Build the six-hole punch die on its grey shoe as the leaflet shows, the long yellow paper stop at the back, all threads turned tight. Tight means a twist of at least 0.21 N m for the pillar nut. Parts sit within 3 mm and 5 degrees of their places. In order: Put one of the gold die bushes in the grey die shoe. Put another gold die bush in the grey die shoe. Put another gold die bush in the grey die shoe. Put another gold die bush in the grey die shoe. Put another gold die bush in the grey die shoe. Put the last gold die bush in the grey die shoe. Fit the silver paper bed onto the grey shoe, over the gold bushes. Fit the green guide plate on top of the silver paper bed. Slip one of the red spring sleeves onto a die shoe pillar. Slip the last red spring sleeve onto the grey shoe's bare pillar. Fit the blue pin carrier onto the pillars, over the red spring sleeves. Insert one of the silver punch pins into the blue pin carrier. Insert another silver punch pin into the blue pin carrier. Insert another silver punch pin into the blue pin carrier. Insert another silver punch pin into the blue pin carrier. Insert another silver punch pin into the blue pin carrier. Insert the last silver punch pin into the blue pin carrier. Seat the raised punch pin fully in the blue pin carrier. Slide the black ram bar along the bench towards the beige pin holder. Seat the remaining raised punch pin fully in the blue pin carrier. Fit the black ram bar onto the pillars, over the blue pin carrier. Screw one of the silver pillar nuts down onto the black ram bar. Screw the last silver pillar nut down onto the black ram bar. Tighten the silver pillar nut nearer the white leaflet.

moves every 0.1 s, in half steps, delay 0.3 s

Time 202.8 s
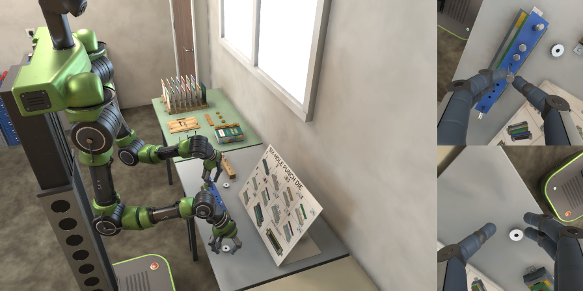C536 R502766453500600500403500522038t500472645i512527646m488527646e399725458 L490751535500600500571500570014t500511646i512488645m488471647e400721552

L495506503499500494500
L497508502
L497506502500500496500
L498504501
L498504501
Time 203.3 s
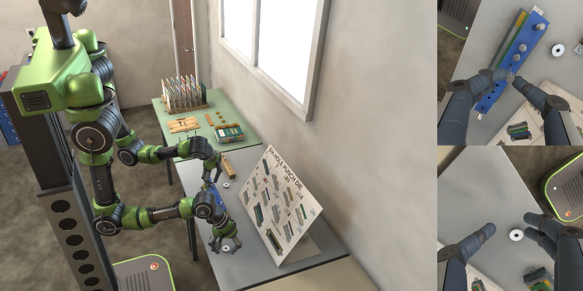C536 R502766453500600500403500522038t500472645i512527646m488527646e399725458 L490752535502600500571499570014t500511646i512488645m488471647e399721553

L500506500
L498506501
hold
hold
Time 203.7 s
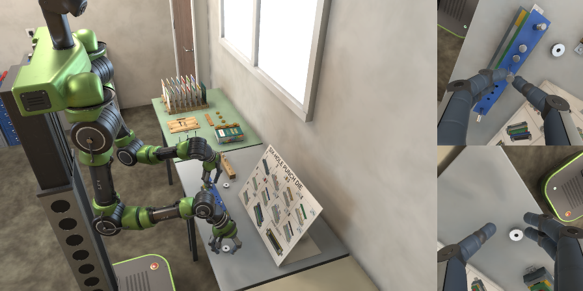C536 R502766453500600500403500522038t500472645i512527646m488527646e399725458 L490753535503600500571498570014t500511646i512488645m488471647e398722553

hold
L498506501
L498514501
L498522501
L497526502
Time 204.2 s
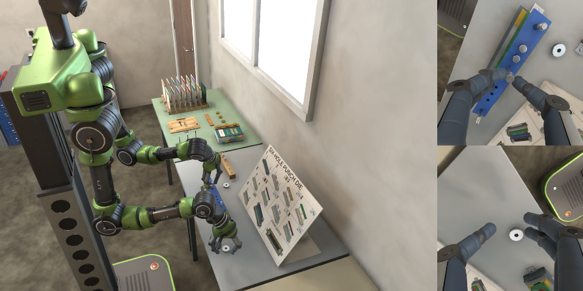C536 R502766453500600500403500522038t500472645i512527646m488527646e399725458 L490753535503600500571498570014t500511646i512488645m488471647e398722553

L497526502
L498524501
L497520499
L497514499
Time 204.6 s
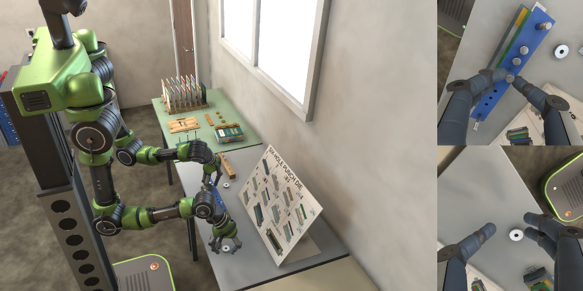C536 R502766453500600500403500522038t500472645i512527646m488527646e399725458 L490757535503600500571498570014t500511646i512488645m488471647e398722553

hold
hold
hold
hold
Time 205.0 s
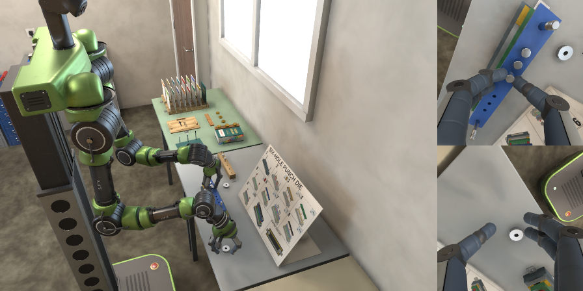C536 R502766453500600500403500522038t500472645i512527646m488527646e399725458 L490760535503600500571498570014t500511646i512488645m488471647e397722554

L498500501t500500499i500502500m500499500
L498502501t500500501i500501500m500501500
Lt500502500i500498500m500498500
L498498501t500503500i500497500m500497500
L497482502t500504500i500496500m500495500
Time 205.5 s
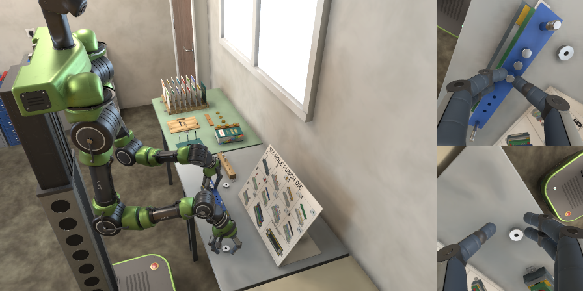C536 R502766453500600500403500522038t500472645i512527646m488527646e399725458 L490761535503600500571498570015t500512646i512488645m488471647e397722554

L498466504t500513500i500491501m500492500
L501454516500502500500t500516499i500489501m500492500
L505454535500504500500t500512499i500490501m500496500
L512460565501506502500m500501500
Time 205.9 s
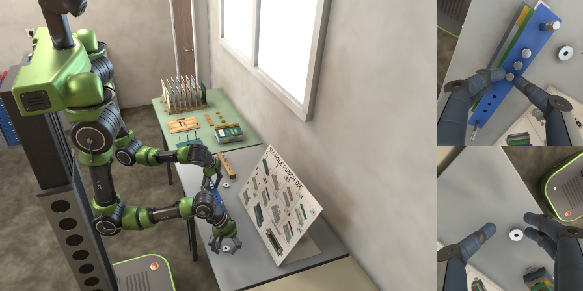C536 R502766453500600500403500522038t500472645i512527646m488527646e399725458 L490760535503600500571498570021t500515646i512485645m488468647e397722554

L519464594501508502500m500505500
L523472617501508502500m500507500
L525478631500510500500m500507500
L526486637500510500500i500499500m500506500
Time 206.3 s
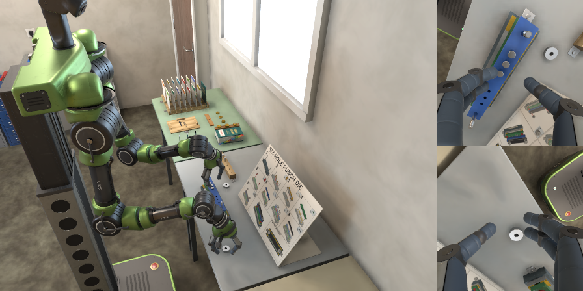C536 R502766453500600500403500522038t500472645i512527646m488527646e399725458 L492752544502600500573498568042t500528646i512474646m488464647e398722555

L527494641500510500500
L527502641501510502500m500503500
L527510641501510502500
L527520639500510500500
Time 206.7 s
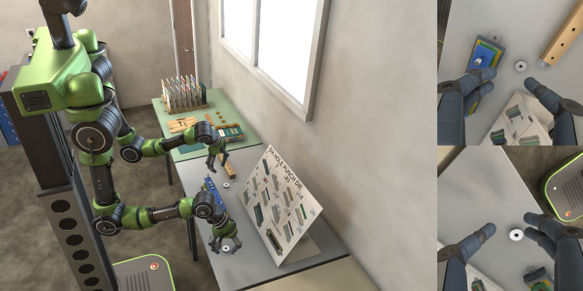C536 R502766453500600500403500522038t500472645i512527646m488527646e399725458 L496750562501600500576499565039t500528646i512474646m488471647e400722559

L525532635502510499500
L522546618502508499500
L516556598502508499500
L511558566
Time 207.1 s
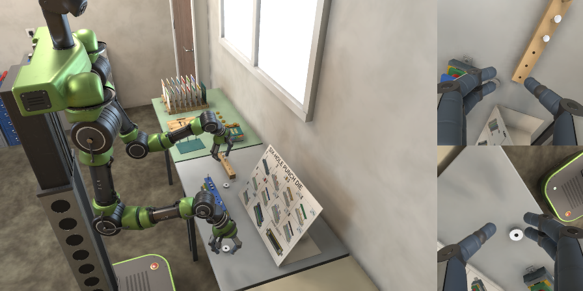C536 R502766453500600500403500522038t500472645i512527646m488527646e399725458 L501752585500600499580500560038t500528646i512473646m488473647e404720565

L505552539500504500500
L502536518
L500518507502502499500
hold
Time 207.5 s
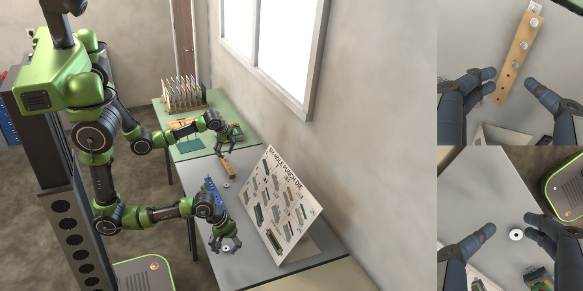C536 R502766453500600500403500522038t500472645i512527646m488527646e399725458 L504761600500600500582500557038t500528646i512473646m488473647e406719570

hold
L497500499500500500500
hold
L497504499t500495500i500504500m500506500
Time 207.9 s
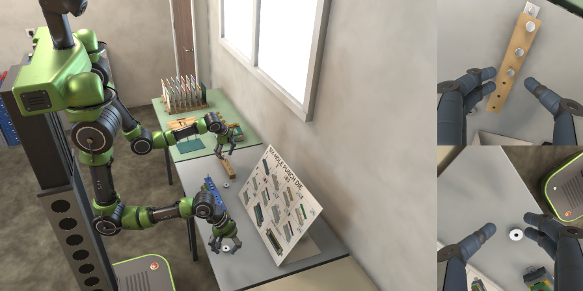C536 R502766453500600500403500522038t500472645i512527646m488527646e399725458 L504764601500600500583500556038t500528646i512473646m488473647e406719570

L499512498
L499520498t500495500i500504500
L499522498t500495500i500504500m500504500
L497520499i500504500
L497516499t500497499i500502500m500503499
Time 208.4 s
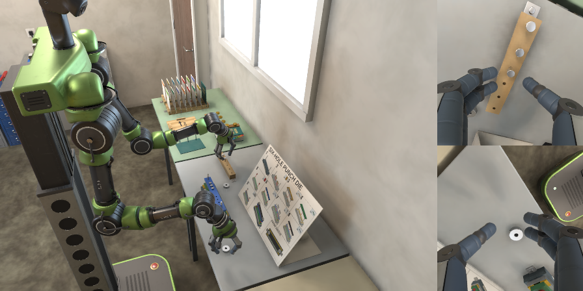C536 R502766453500600500403500522038t500472645i512527646m488527646e399725458 L504765601500600500583500556032t500525646i512475646m488477647e406719570

L497510499t500499500i500502500m500501500
hold
hold
hold
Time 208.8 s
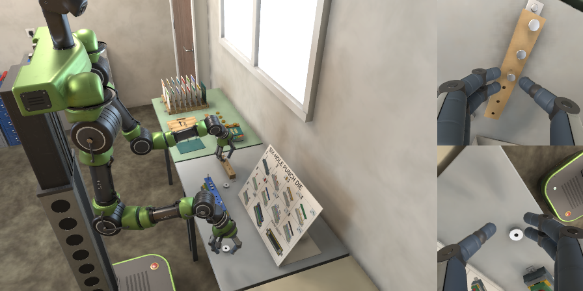C536 R502766453500600500403500522038t500472645i512527646m488527646e399725458 L504768601500600500583500556024t500521645i512480646m488480647e406719570

Lt500498501i500502501m500498500
Li500504499
hold
Lt500498501i500504499m500498500
Lt500497500i500504499
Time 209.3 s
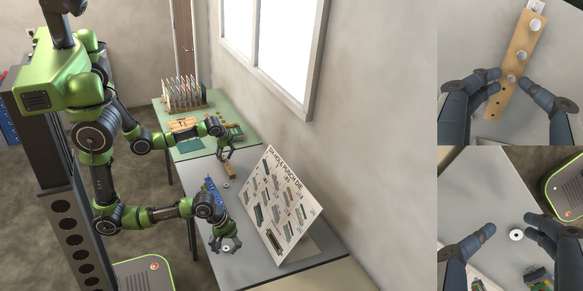C536 R502766453500600500403500522038t500472645i512527646m488527646e399725458 L504769601500600500583500556022t500520646i512481647m488480647e406719570

hold
Lt500496499i500503499m500498500
Lt500496499i500503499
Lt500496499i500503499
Lt500497499m500498499
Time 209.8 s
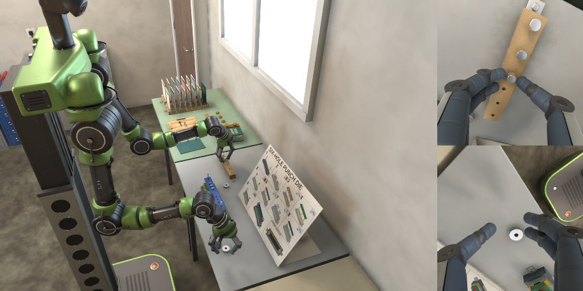C536 R502766453500600500403500522038t500472645i512527646m488527646e399725458 L504769601500600500583500556017t500516647i512486645m488478647e406719570

Lt500497500i500503500m500498500
Lm500498500
Lt500497500m500497500
Lt500496499
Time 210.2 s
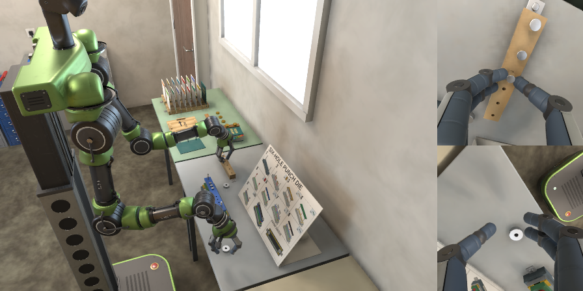C536 R502766453500600500403500522038t500472645i512527646m488527646e399725458 L504769601500600500583500556014t500513646i512488644m488476646e406719570

L497490499t500495498i500502499m500497500
L497470499t500496498m500497500
L499450498m500497500
L498436497
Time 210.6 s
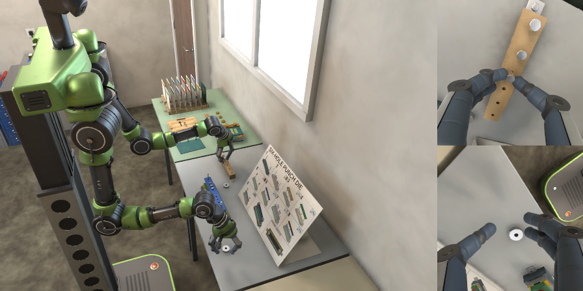C536 R502766453500600500403500522038t500472645i512527646m488527646e399725458 L504769601500600500583500556014t500512646i512489645m488473646e406719570

L497434483500498500500
L494436464
L490442435500496500500
L485446408500494500500
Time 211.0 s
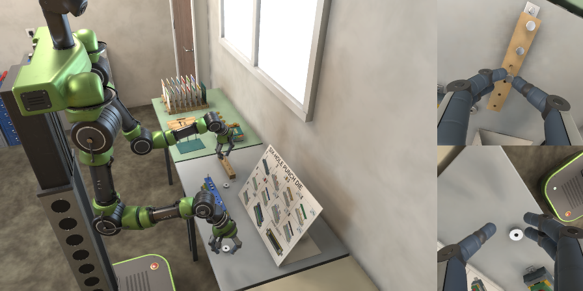C536 R502766453500600500403500522038t500472645i512527646m488527646e399725458 L504762601500600500583500556014t500510645i512488645m488470647e406719570

L483454386500492500500
L481460371500490500500
L480466366498490501500
L481472363498490501500
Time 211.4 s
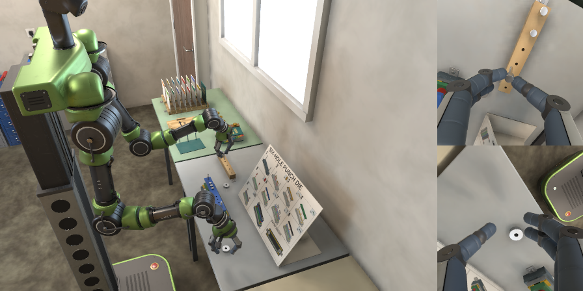C536 R502766453500600500403500522038t500472645i512527646m488527646e399725458 L503752588500600500581499559014t500510645i512487645m488470647e405720566

L480478362498492501500
L480482362500492500500
L479486360500492500500
L479488360500492500500
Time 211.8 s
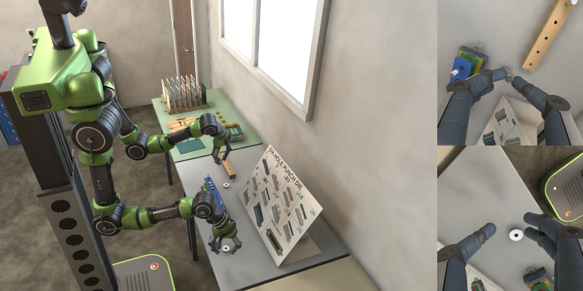C536 R502766453500600500403500522038t500472645i512527646m488527646e399725458 L500747569500600500578500562014t500510645i512487645m488470647e405720562

L478494363500492500500
L480500366498492501500
L482508380498492501500
L483516397498492501500
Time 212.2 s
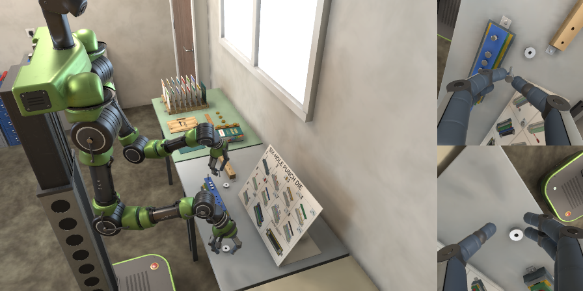C536 R502766453500600500403500522038t500472645i512527646m488527646e399725458 L496745543500600501575499566014t500510645i512487645m488470647e405720554

L487522426
L491528456
L495526480
L496518493
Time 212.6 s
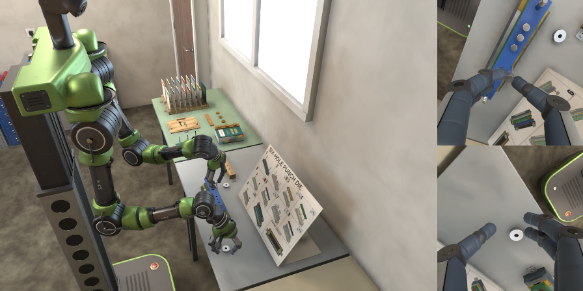C536 R502766453500600500403500522038t500472645i512527646m488527646e399725458 L494747527500600500572500569014t500510645i512487645m488470647e406719549

hold
hold
hold
L498498501
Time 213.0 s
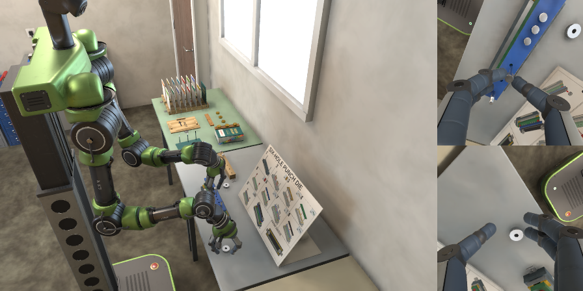C536 R502766453500600500403500522038t500472645i512527646m488527646e399725458 L494751523500600500572500570014t500510645i512487645m488470647e406718547

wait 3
L498498504
hold
hold
L498498501
hold
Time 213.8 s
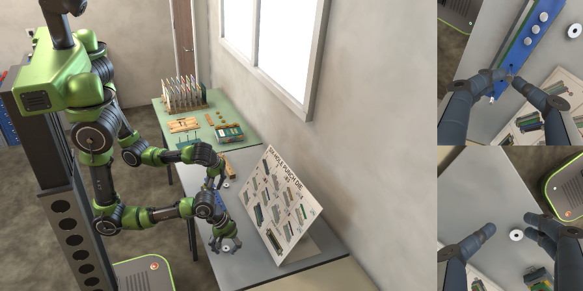C536 R502766453500600500403500522038t500472645i512527646m488527646e399725458 L494751523500600500572500570014t500510645i512487645m488470647e406718547

hold
L498502501501500506500
L500506500504498514500
L500506500
L500506500503500508500
L500504500
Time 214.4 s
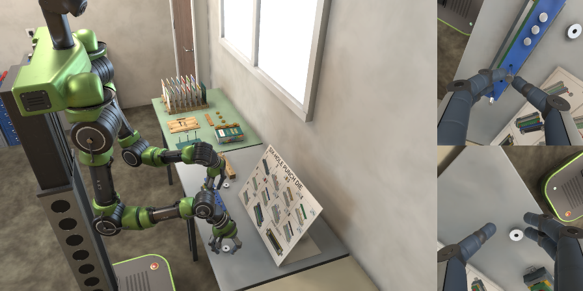C536 R502766453500600500403500522038t500472645i512527646m488527646e399725458 L494751523498600500572501570014t500510645i512487645m488470647e406718547

L498504501
L498504501
L497506502
hold
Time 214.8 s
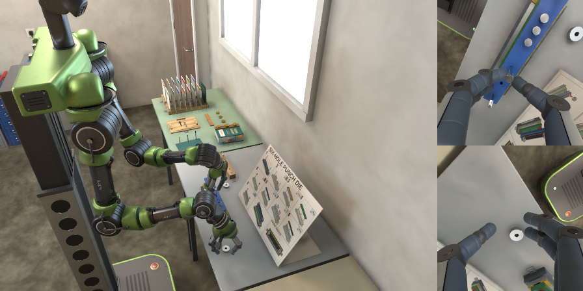C536 R502766453500600500403500522038t500472645i512527646m488527646e399725458 L494752523493600502571503570014t500510645i512487645m488470647e409717546

hold
hold
L497500499
hold
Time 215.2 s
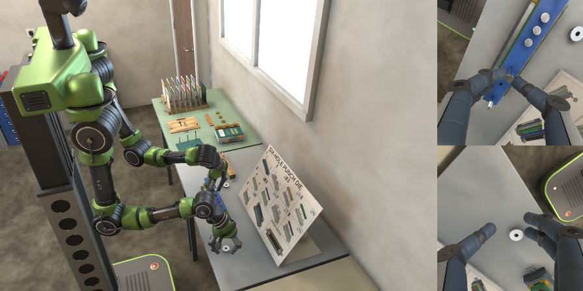C536 R502766453500600500403500522038t500472645i512527646m488527646e399725458 L494753523493600502571503570014t500510645i512487645m488470647e409717546

hold
L498504501
L497512502
L497522502
L497526502
L498526501
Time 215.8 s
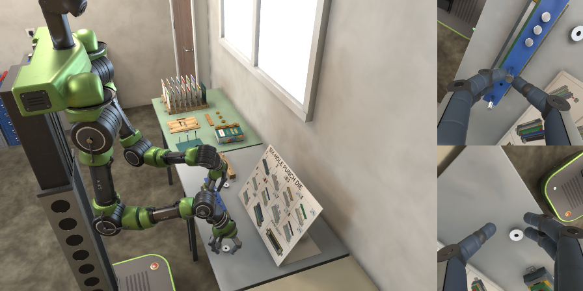C536 R502766453500600500403500522038t500472645i512527646m488527646e399725458 L494754523493600502571503570014t500510645i512487645m488470647e409717546

L498524501
L498518501
L498514501
hold
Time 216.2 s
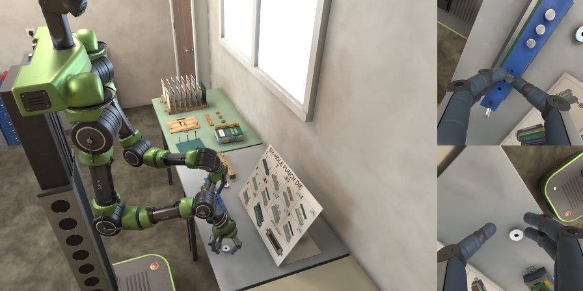C536 R502766453500600500403500522038t500472645i512527646m488527646e399725458 L494758523493600502571503570014t500510645i512487645m488470647e408717546

hold
hold
L497498502
L496494500
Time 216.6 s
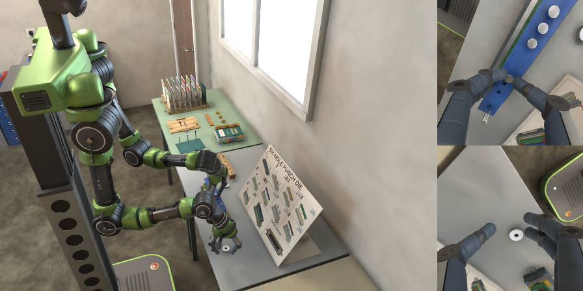C536 R502766453500600500403500522038t500472645i512527646m488527646e399725458 L494760523494600502571503570014t500510645i512487645m488470647e408718546

L496494500502500499500
L496498498502500496500
L497500499503500498500
L499500498504500502500
L500498500501500506500
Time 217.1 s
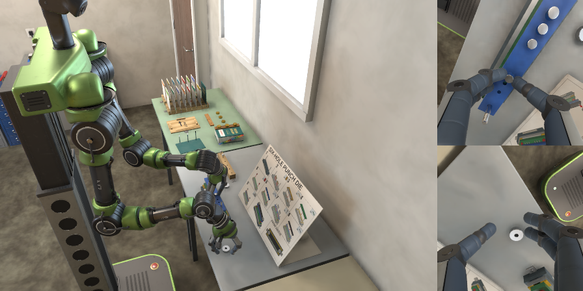C536 R502766453500600500403500522038t500472645i512527646m488527646e399725458 L494760523494600502571503570014t500510645i512487645m488470647e408718546

L501498502497500507500
L500500504493500504500
L499498506491500501500
L496498505492500495500
